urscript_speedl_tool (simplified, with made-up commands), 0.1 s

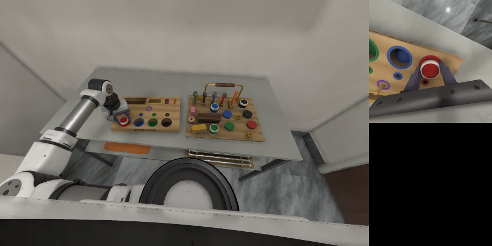R -327 545 384, -1 100 0, -87 0 -49, 45. Base. Head 4 56. Camera 597, 0 83 56, 100 0 0

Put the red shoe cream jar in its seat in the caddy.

speedl(in_tool([0.000, 0.000, 0.000, 0.00, 0.00, 0.00]), a=5)
rq_move(116)
set_base([0.000, 0.000, 0.00])
set_head([0.00, 0.00])
